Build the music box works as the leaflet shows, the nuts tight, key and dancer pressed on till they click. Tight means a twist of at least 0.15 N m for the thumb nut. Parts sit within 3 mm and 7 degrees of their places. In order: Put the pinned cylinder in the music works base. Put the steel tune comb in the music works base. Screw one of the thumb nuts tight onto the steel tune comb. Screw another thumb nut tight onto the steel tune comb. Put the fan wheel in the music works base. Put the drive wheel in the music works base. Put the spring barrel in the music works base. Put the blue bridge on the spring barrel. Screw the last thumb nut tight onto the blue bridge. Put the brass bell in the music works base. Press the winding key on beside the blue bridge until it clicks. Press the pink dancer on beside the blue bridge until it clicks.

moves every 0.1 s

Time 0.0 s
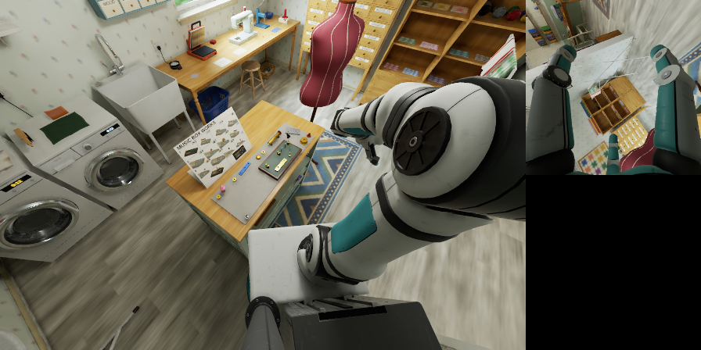C558 R614620363585550519465524591158t500410647i585472647m553573647r447573647l415472647e545527272

R501500499
B501499503
B502495511
B505489521
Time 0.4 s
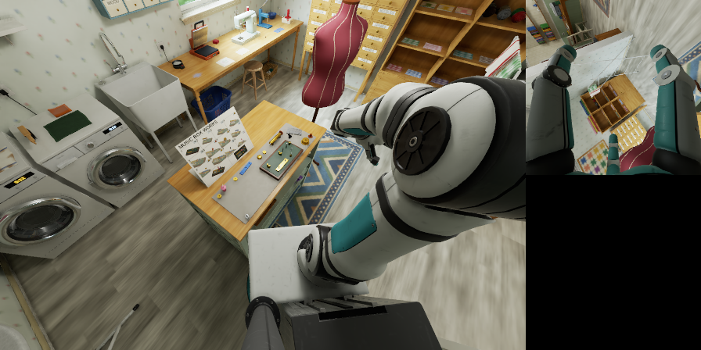C558 R615620363585549519465525591158t500410647i585472647m553573647r447573647l415472647e545527272

B507483532
R503500501 B510479542
B512475551
B514471559
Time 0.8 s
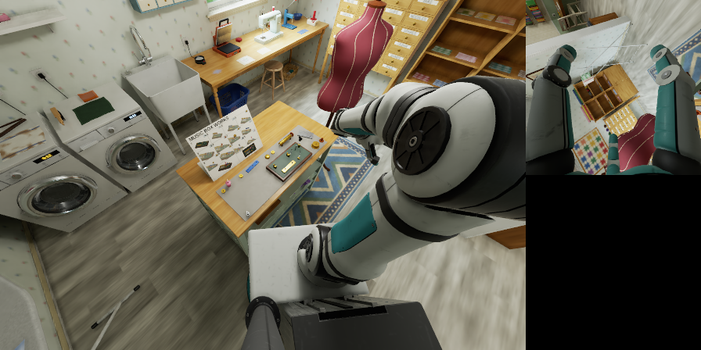C558 R614620363585550519465524591158t500410647i585472647m553573647r447573647l415472647e544527271

B516468566
B518466572
B520465577
B521464580
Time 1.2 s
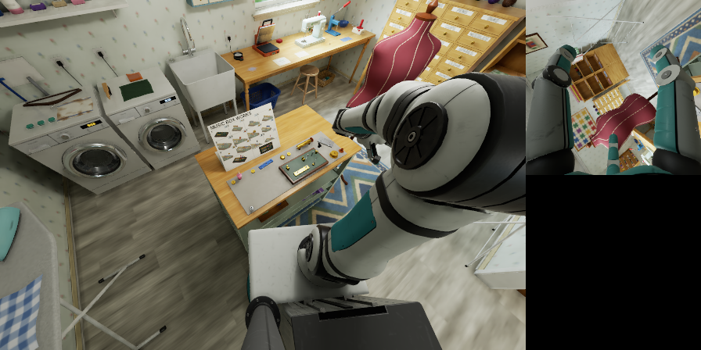C558 R617619365585549519465524591158t500410647i585472647m553573647r447573647l415472647e548527275

B520462579
B519461578
B518462576
B517465573
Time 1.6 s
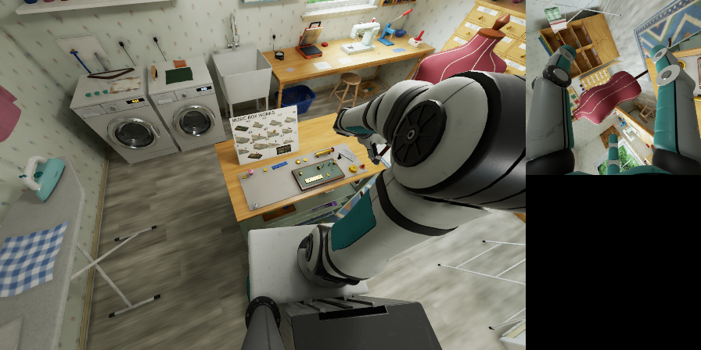C558 R617620364585550519465524591158t500410647i585472647m553573647r447573647l415472647e547527275

B516467569
B514470563
B513474555
B511478546
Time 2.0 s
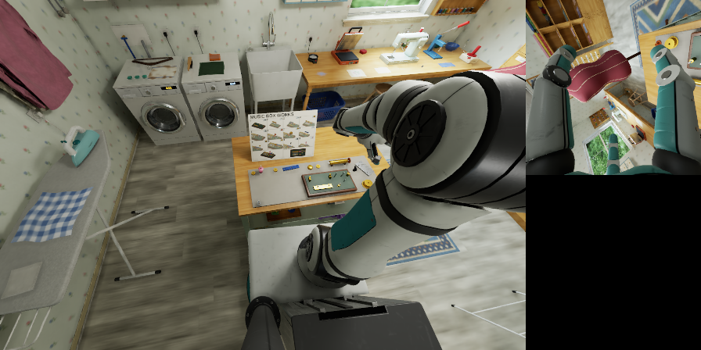C558 R617620364585550519465524591158t500410647i585472647m553573647r447573647l415472647e548528275

B508482537
B506486527
B504492517
hold
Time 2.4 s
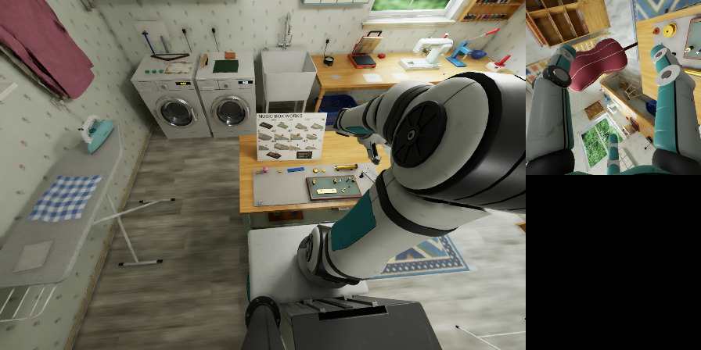C558 R617620364585550519465524591158t500410647i585472647m553573647r447573647l415472647e548528276

hold
hold
hold
hold
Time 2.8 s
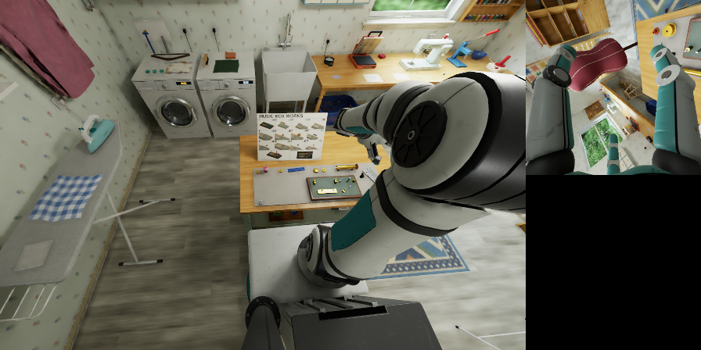C558 R617620364585550519465524591158t500410647i585472647m553573647r447573647l415472647e549527276

hold
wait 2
Ri502499499l498499499
Ri510497495l490497495
Ri519494489l481494489
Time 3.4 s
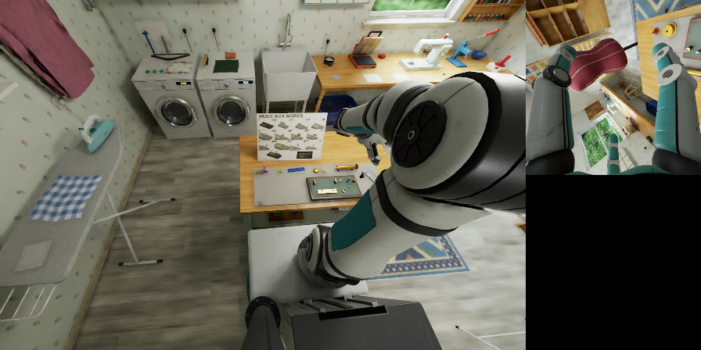C558 R617620364585550519465524591158t500410647i590471644m553573647r447573647l410471644e549527276

Ri518494489l482494489
Ri516495489l484495489
Ri512496490l488496490
hold
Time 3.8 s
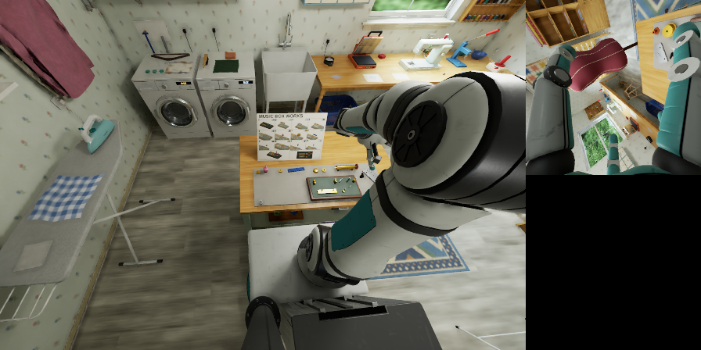C558 R617620364585550519465524591158t500410647i609464632m553573647r447573647l391464632e549527276

hold
R502503502
R503508505497501502500t500504500m498497500r502497500
R503515510493503504500t500507500m496494500r504494500
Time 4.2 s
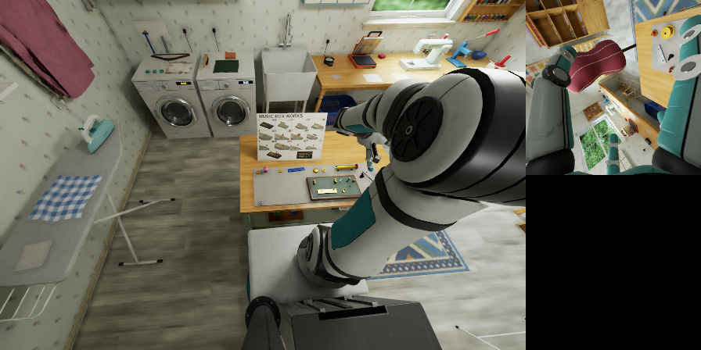C558 R618622365584552517466526590158t500412647i612463629m552571647r448571647l388463629e549528278

R503522514489505505500t500510500m494492500r506492500
R502528517487505507500t500511500m494491500r506491500
R501531516487504508500t500509500m494491500r506491500
R499531514488504508500t500507500m494491500r506491500
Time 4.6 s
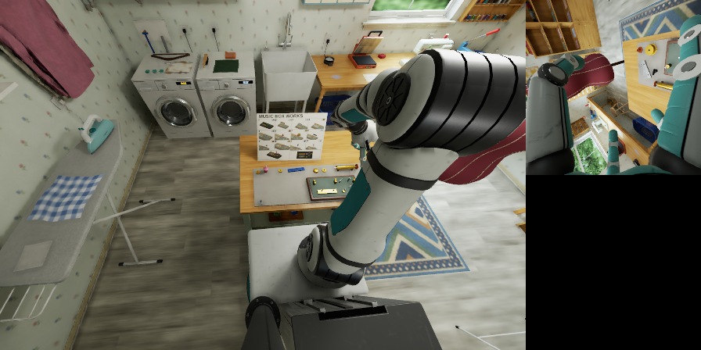C558 R618634370579562500469540586134t500425647i612463629m544560647r456560647l388463629e553531293

R497531513488503509500t500505500m493491500r507491500
R496531513489503509500t500505500m493491500r507491500
R495531512490503509500t500506500m493491500r507491500
R494532512490502509500t500507500m493491500r507491500
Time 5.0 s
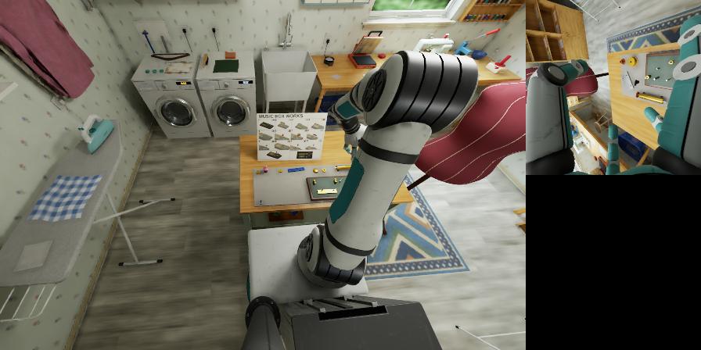C558 R615647375570570486467549580112t500432647i612463629m536550647r464550647l388463629e556538308

R493532511490501509500t500508500m493491500r507491500
R492531510491501509500t500508500m493491500r507491500
R491531510492501510500t500509500m493490500r507491500
R490531509492501510500t500509500m493490500r507490500
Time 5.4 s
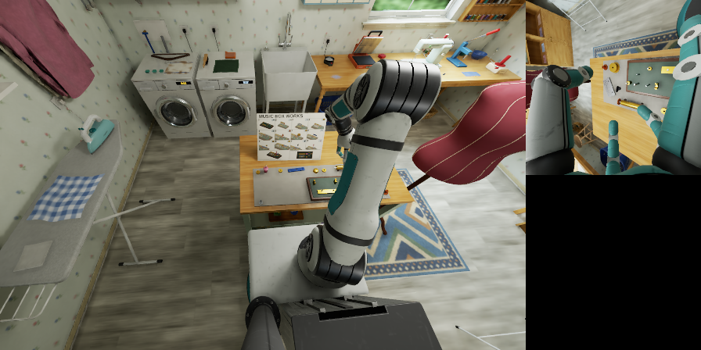C558 R610660378559577475461555574087t500442647i612463629m528539647r472539647l388463629e559545320

R490531508492501510500t500509500m493490500r507490500
R489530508493501510500t500509500m493490500r507490500
R488530508493501510500t500510500m493490500r507490500
R488530508493500511500t500511500m496495500r504495500
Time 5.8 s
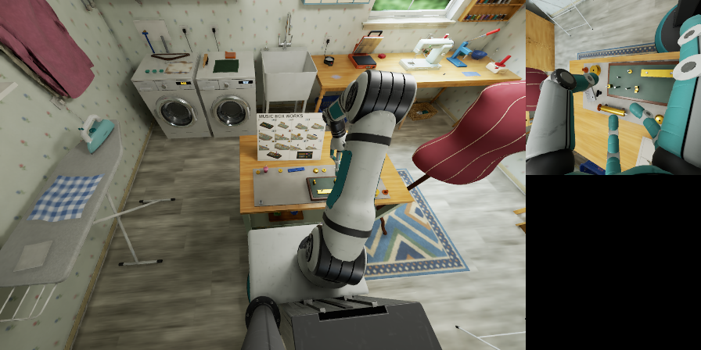C558 R604673381547581465453556568061t500453647i612463629m520528647r480528647l388463629e561554329

R487531507494500511500t500511499m496495499r504495499
R487530506494500510500t500511499
R486529506494500510500t500511500
R486529506495500511500t500510496i500500501m494491496r506491496l500500501
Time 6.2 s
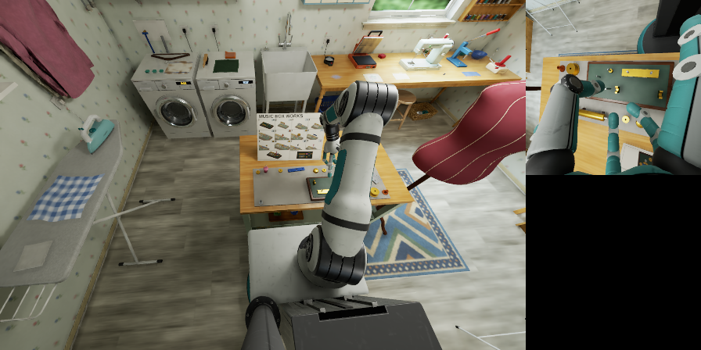C558 R598686383534584457445555563046t500467647i612463629m518524646r482525646l388463629e562564337

R485530506496500511500t500499500m500499500r500499500
R486529505496500511500t500500501m501501501
R487524505496500510500t500504499i498501502m498498499r502498499l502501502
R490519504497500508500t500522490i497501503m489485492r511485492l503501503
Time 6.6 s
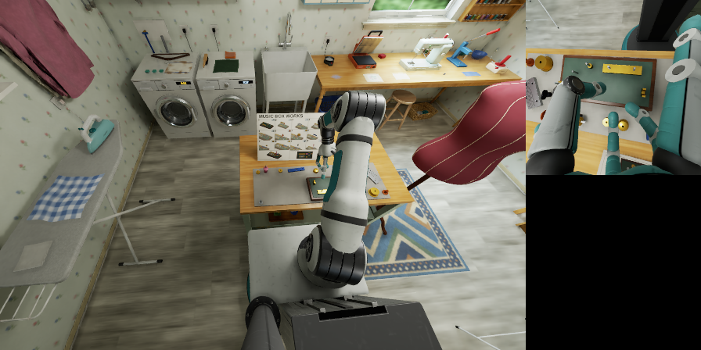C558 R591697384521585452437549560039t500471645i612464630m515521645r485521645l388464630e564574343

R494514503499500505500t500500501i500500499m501502501r499502501l500500499
R497509502500500503500t500495504
R499505502t500489506
R500503502i502499498l498499498
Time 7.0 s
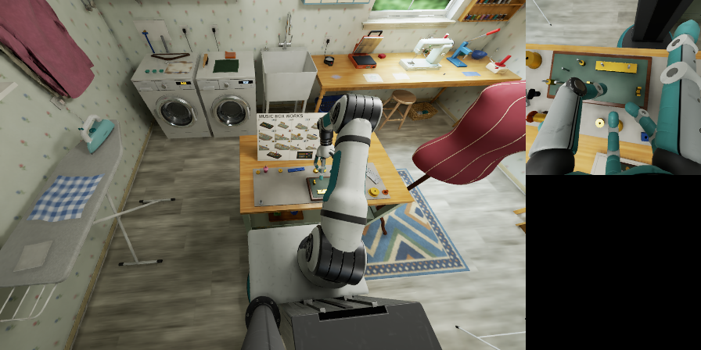C558 R589700384518586451435547559042t500471647i609465633m517523647r483523646l391465633e564577344

Ri502499498l498499498
hold
Ri504499496l496499496
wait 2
Ri503499498l497499498
R502502502
Ri503499497l497499497
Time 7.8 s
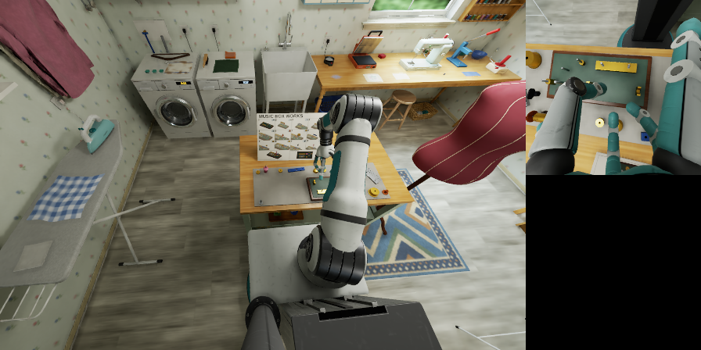C558 R589700385518586452435547560044t500470647i611464631m517524647r483524647l389464631e564577344

R502503502499500501500
R501502502
hold
hold
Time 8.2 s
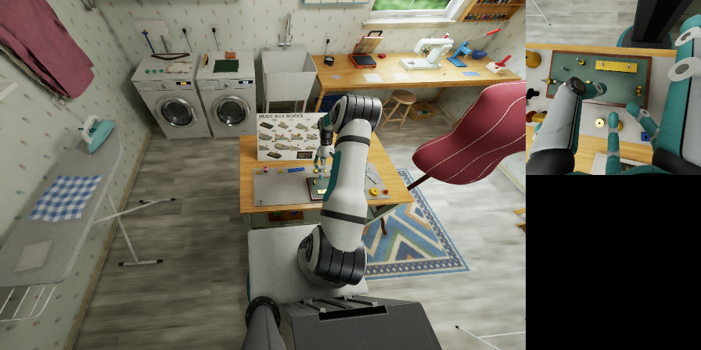C558 R589700385517585451435547559044t500470647i613463629m517524647r483524647l387463629e564577345

R512506510505506500500
R526510521512514501500
R540513529517520501500
R550513533520524501500
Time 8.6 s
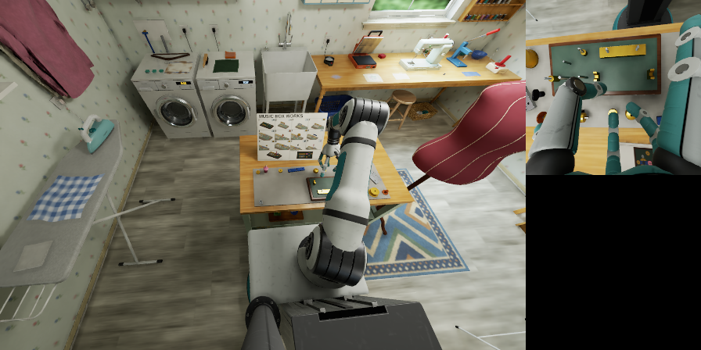C558 R599703392509592462447536576044t500470647i613463629m517524647r483524647l387463629e572580344

R556511533521525500500
R558510530520525500500
R554510524517521499500
R547510519514517499500
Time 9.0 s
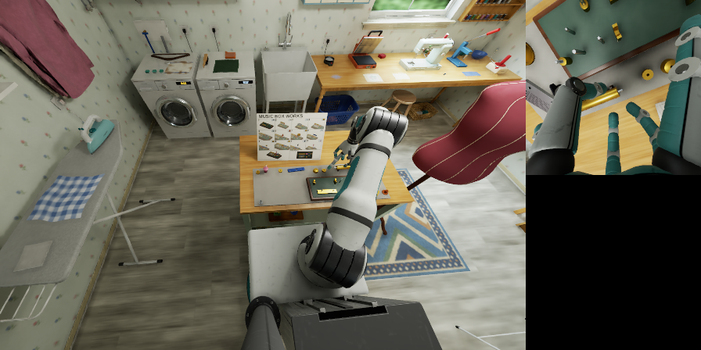C558 R622707405500599488478512597044t500470647i613463629m517524647r483524647l387463629e586587341

R535513514510513499500
R525516509507509499500
R515516505504505499500
R507514503502502500500
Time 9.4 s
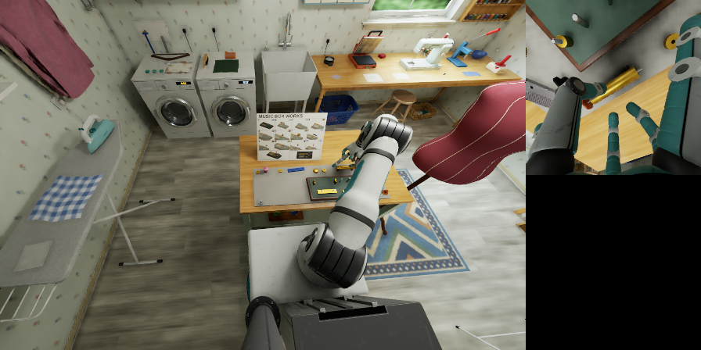C558 R633713409500600499493501600044t500470647i613463629m517524647r483524647l387463629e591593340

R503510502
R501507502
hold
R501502502
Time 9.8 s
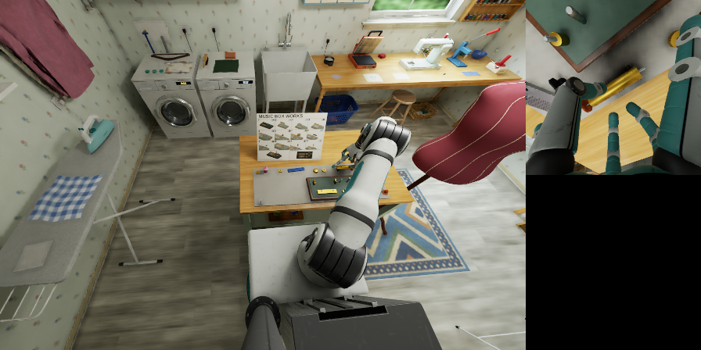C558 R633715409500600500493500600044t500470647i613463629m517524647r483524647l387463629e592595340

hold
hold
R501510501500501500500
R501517500
R501521501
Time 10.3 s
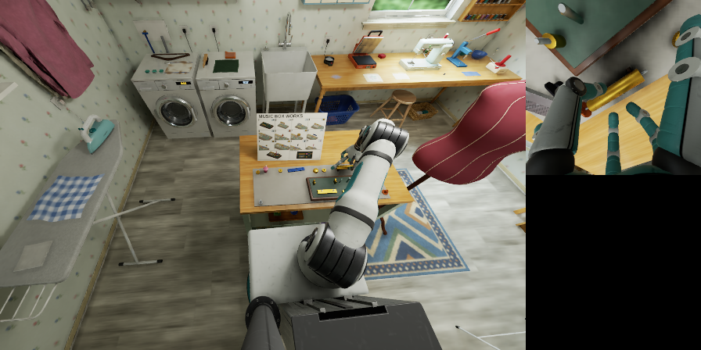C558 R633719409500600500494500600044t500470647i613463629m517524647r483524647l387463629e592597340

R502521502t500502500m499498500r501498500
R501518501t500505500m497495500r503496500
R501513501t500505500
R501508502t500505500m497495500r503496500
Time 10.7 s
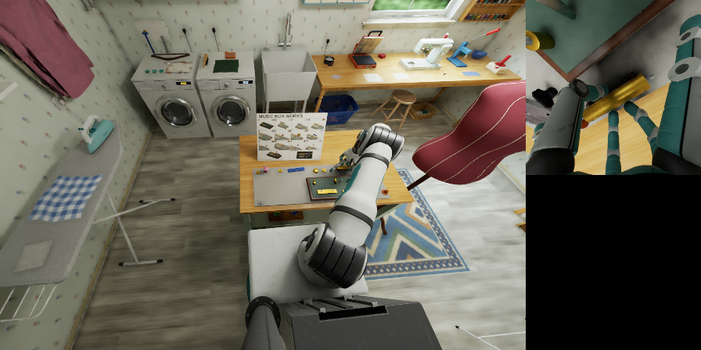C558 R633725409500600500494500600035t500475647i613463629m515520647r485521647l387463629e593602341

R501506502t500505500m496495500r503496500
Rt500505500m496495500r503496500
Rt500505500m496495500r503496500
Rt500501500m499499499r503495500
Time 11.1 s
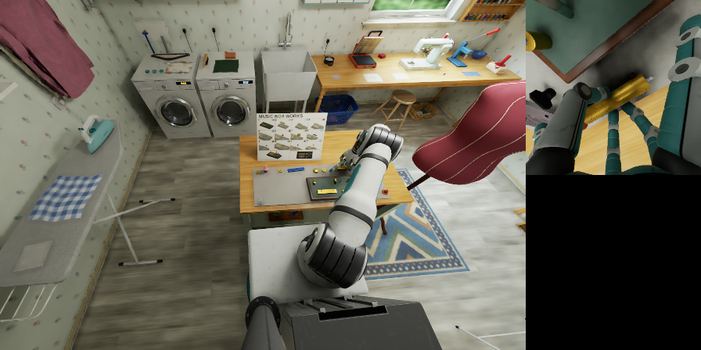C558 R633726409500600500494500600027t500478648i613463629m512517648r488518647l387463629e593603341

Rt500503499m498497498r501498499
Rt500506497i498501502m497495497r502496498l502501502
Rt500510495i494502505m496492496r503495496l506502505
Rt500511494m496492496r504494496
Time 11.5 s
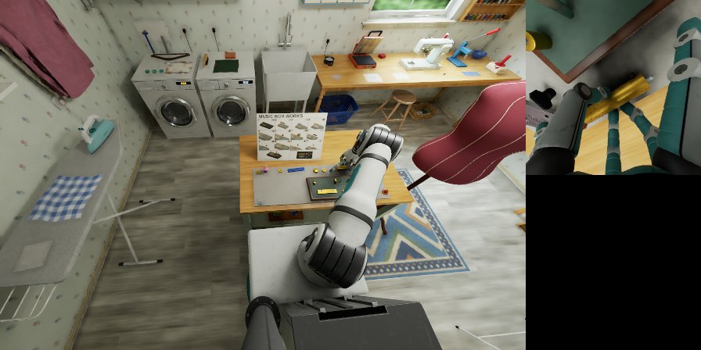C558 R633726409500600500494500600024t500479647i610464632m511516647r489517646l390464632e593603341

R502503502i494502505m496492496r504494496l506502505
Rt500510495i494502505r503494497l506502505
Ri494502505r502493497l506502505
Ri494502504l506502504
